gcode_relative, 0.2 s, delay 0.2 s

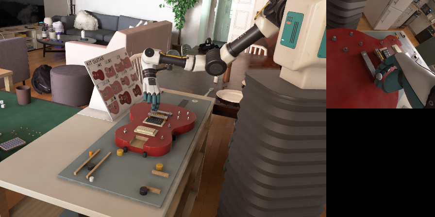R 440 -359 79, 0 0 -100, -7 100 0, 13, tips 14 33 124, 24 60 126, 6 60 125, -10 40 63, -21 39 57. Base. Camera 666 843 604, -20 -90 -40, -98 18 9

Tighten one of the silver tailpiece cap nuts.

G91 G1 X-0.3 Y0.5 Z0.0 A0.2 B-0.3 C-20.9 S0.4
M100 (thumb) -0.2 2.0 -2.0
M100 (index) -0.5 -2.5 -1.8
M100 (middle) -0.9 -0.9 -1.2
M100 (ring) 0.1 0.0 -1.6
M100 (little) -0.1 0.6 -1.5
